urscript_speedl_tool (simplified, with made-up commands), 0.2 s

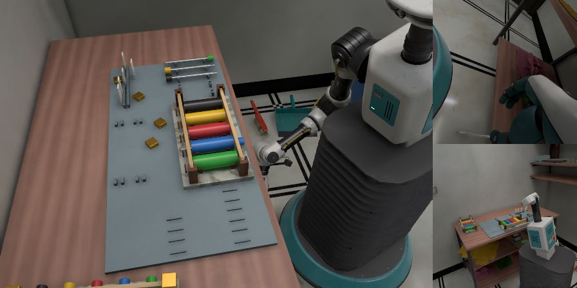R 170 1251 836, 0 100 0, -16 0 -99, 44, tips 15 17 125, 24 76 125, 7 76 125, -10 40 66, -22 39 60. Base. Camera 1621, -1 73 68, 100 1 0

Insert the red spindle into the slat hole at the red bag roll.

speedl(in_tool([0.005, -0.004, 0.022, 0.00, 0.00, 0.00]), a=5)
rq_move(139)
set_thumb([0.000, 0.000, 0.000])
set_index([0.000, 0.000, 0.000])
set_middle([0.000, 0.000, 0.000])
set_ring([0.000, 0.000, 0.000])
set_little([0.000, 0.000, 0.000])
set_base([0.000, 0.000, 0.00])
